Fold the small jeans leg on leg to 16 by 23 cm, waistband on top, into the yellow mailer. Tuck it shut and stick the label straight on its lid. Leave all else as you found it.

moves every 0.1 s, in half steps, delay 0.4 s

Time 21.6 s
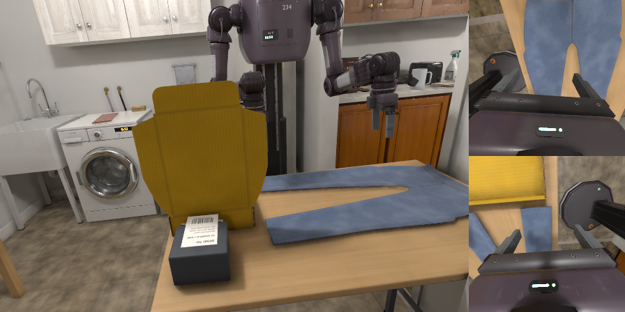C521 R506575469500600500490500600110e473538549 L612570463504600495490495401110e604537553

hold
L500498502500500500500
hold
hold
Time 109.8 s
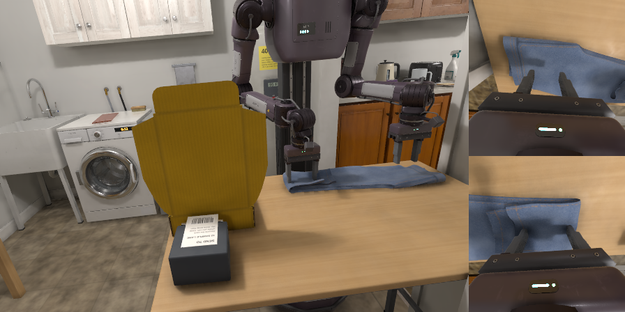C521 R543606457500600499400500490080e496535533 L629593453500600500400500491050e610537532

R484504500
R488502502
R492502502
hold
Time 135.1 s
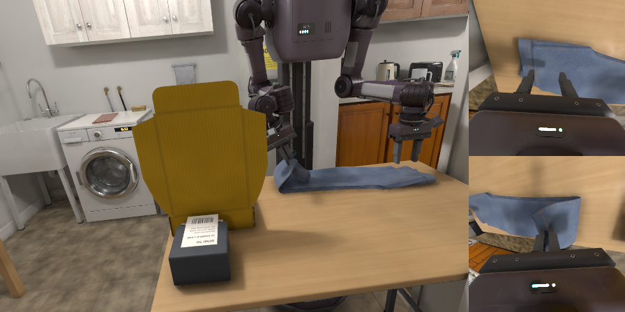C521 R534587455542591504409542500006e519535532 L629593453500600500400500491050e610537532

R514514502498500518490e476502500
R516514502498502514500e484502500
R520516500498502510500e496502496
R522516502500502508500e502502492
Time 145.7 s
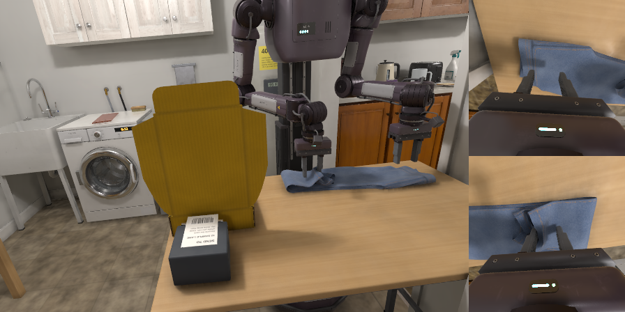C521 R552600455500600500400500502038e498536528 L629593453500600500400500491050e610537532

R500500502
R500502502
R502504502
R504504502
R510504502
R516504502
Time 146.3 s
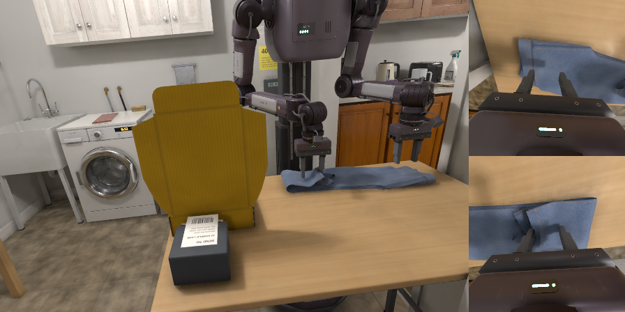C521 R552601455500600500400500502050e499536528 L629593453500600500400500491050e610537532

R520502500
R522502500
R524502502
R526502502
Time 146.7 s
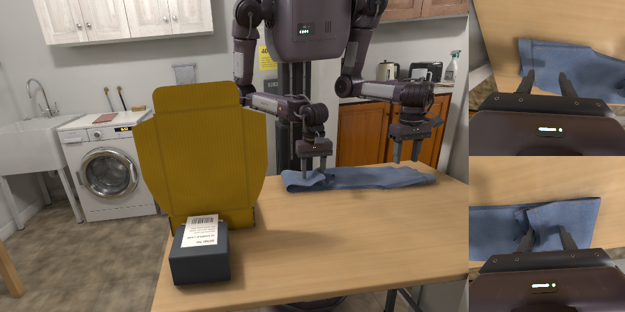C521 R553602455500600500400500502050e499536527 L629593453500600500400500491050e610537532

R528500502
R530500502
R532500502
R534498502
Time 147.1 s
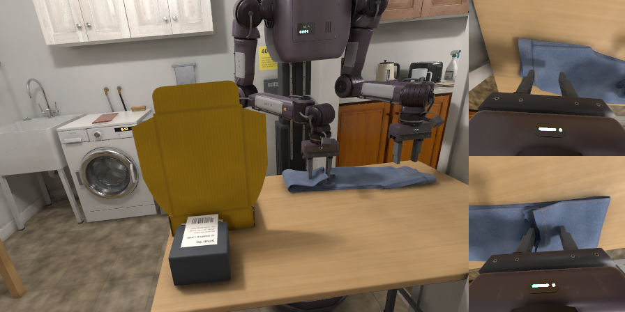C521 R558603455500600500400500502050e501537524 L629593453500600500400500491050e610537532

R532498502
R526498502
R522496502
R516490500
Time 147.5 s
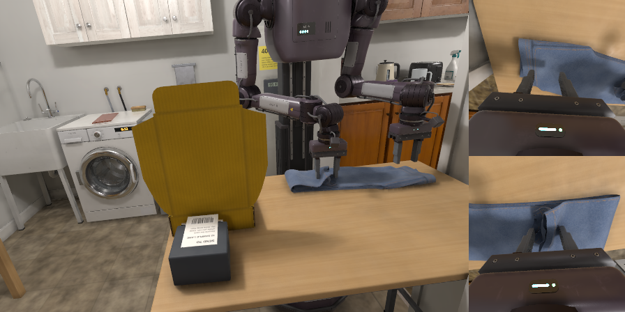C521 R565603456500600500400500503050e503538521 L629593453500600500400500491050e610537532

R512482502
R510476502
R500472500498500500503
R490468502496500502500
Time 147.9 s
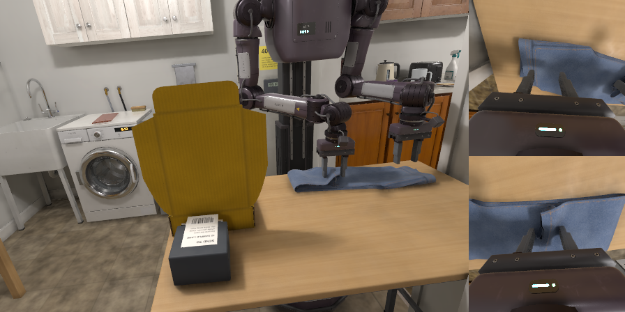C521 R571602456500600500400500502050e506538518 L629593453500600500400500491050e610537532

R478464502496498504507
R466462502496498504500
R458466499496498504503
R454472499496498506500
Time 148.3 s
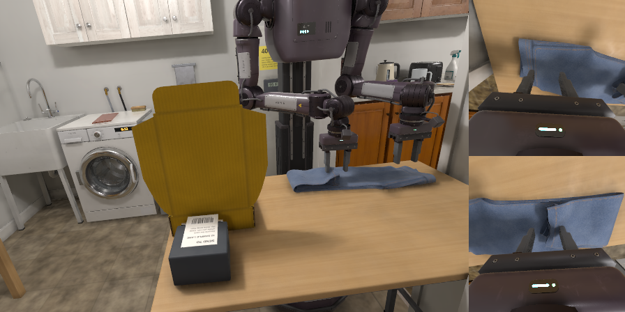C521 R572597456500600499400500503050e506538516 L629593453500600500400500491050e610537532

R452476497494500506503
R452482497494500504500
R448488495494498506503
R442490495494498506500
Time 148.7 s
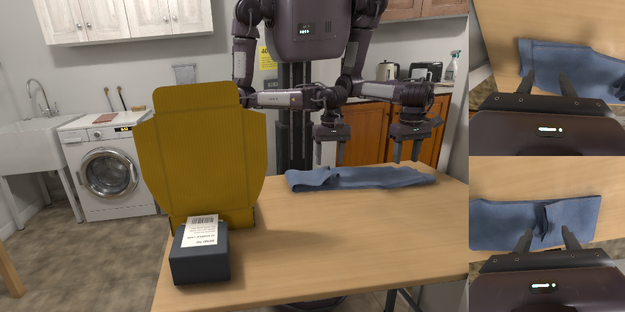C521 R565589455496600496400496501060e498537515 L629593453500600500400500491050e610537532

R438490493494498506503
R434490493494498506500
R430490493494498506503
R426492493494498506500
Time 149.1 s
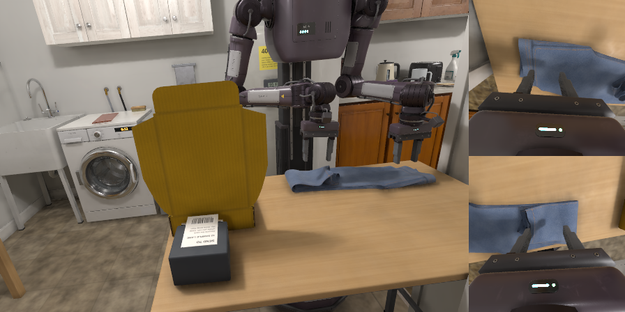C521 R554586454492599491400492500066e489536516 L629593453500600500400500491050e610537532

R420492491494498506500
R416492491494498506500
R414494491494498506505
R410496489492498506500
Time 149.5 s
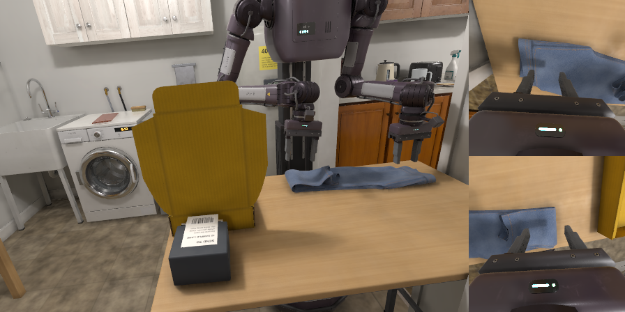C521 R539584452489598487401489499072e480532520 L629593453500600500400500491050e610537532

R406496487492498506503
R402496487494498506500
R422498489496500506500
R464498496
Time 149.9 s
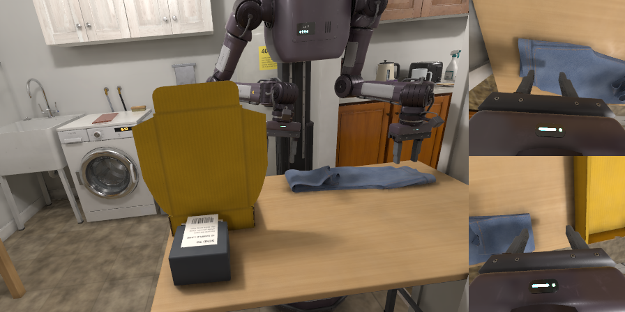C521 R520582450485597482401485498077e474528529 L629593453500600500400500491050e610537532

R492498500498500502500
hold
hold
R530504504504500498500
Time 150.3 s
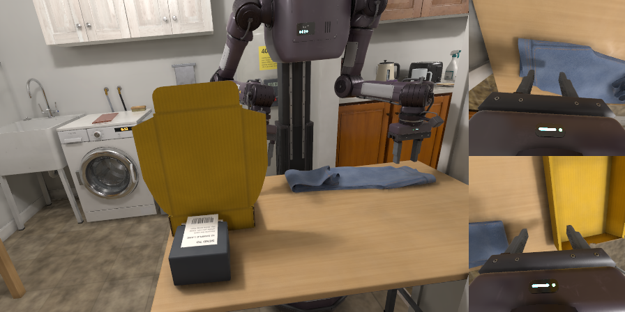C521 R502582447482596478402481498080e478526542 L629593453500600500400500491050e610537532

R558508505506498496497
R566508505508498496500
R566508505508498496500
R566508505508498494500
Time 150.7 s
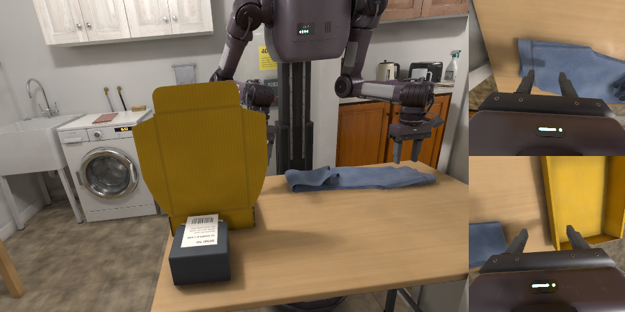C521 R502582447482596478402481498080e477525542 L629593453500600500400500491050e610537532

R564508507508498494495
R562508507508498494500
R558508507508500496500
R556508507508500496500
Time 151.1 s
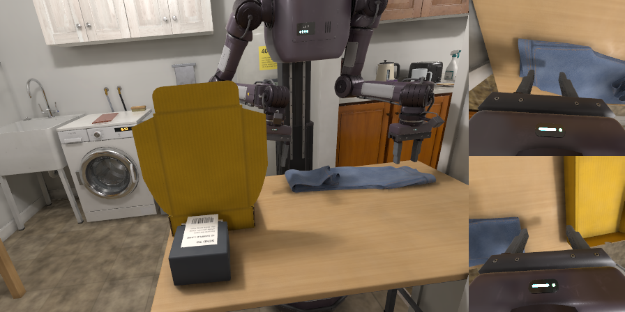C521 R517584448484597483401483496077e476528534 L629593453500600500400500491050e610537532

R556508505506498494500
R554508505506498494500
R552508507504498496497
R550510507504500498500
